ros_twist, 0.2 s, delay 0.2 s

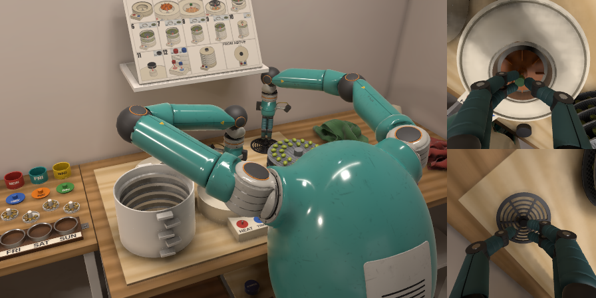R 627 -129 61, -1 1 -100, -86 51 2, 19, tips 0 -18 145, 12 17 146, -12 17 146. L 347 144 83, -2 2 -100, 70 -71 -2, 8, tips 0 13 145, 12 -12 146, -12 -13 146. Base. Camera -628 604 874, 78 -34 -52, -39 -92 1

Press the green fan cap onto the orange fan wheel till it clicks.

right_twist: {linear: {x: -0.004, y: 0.003, z: -0.057}, angular: {x: 0.06, y: 0.02, z: 0.00}}
right_gripper: {position: 0.019}
right_thumb: {thumb_x: 0.000, thumb_y: 0.000, thumb_z: 0.000}
right_index: {index_x: 0.000, index_y: 0.000, index_z: 0.000}
right_middle: {middle_x: 0.000, middle_y: 0.000, middle_z: 0.000}
left_twist: {linear: {x: 0.003, y: -0.005, z: -0.026}, angular: {x: 0.04, y: -0.10, z: 0.01}}
left_gripper: {position: 0.000}
left_thumb: {thumb_x: 0.000, thumb_y: 0.000, thumb_z: 0.000}
left_index: {index_x: 0.000, index_y: 0.000, index_z: 0.000}
left_middle: {middle_x: 0.000, middle_y: 0.000, middle_z: 0.000}
cmd_vel: {linear: {x: 0.000, y: 0.000}, angular: {z: 0.00}}
